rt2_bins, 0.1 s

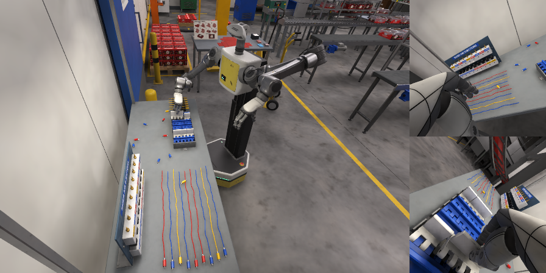R 535 -69 118, 27 -2 -96, 36 93 8, 0, tips 17 43 134, 17 62 135, 7 49 68, -12 47 60. L 404 540 403, 0 0 -100, -100 0 0, 104, tips 9 10 133, 25 -112 135, 6 -113 135, -11 -113 131. Base. Camera 1055 1142 1066, -41 -61 -68, -86 51 5

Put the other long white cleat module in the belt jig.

0 126 129 127 127 129 129 255 128 128 128 128 128 128 128 128 128 128 128 128 128 128 128 128 128 128 0 128 128 128 128 128 128 128 128 128 128 128 128 128 128 128
